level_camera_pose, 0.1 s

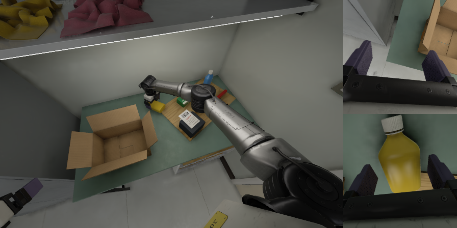R -128 641 496, 0 100 0, 50 0 86, 94. L -465 415 -25, -30 74 60, 90 0 45, 94. Base. Camera 698, 0 85 53, 100 0 0
R468660374500600500550500586094 L384604244470574560590500545094 B500500500

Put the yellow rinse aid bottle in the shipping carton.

R468666374500600500550500586094
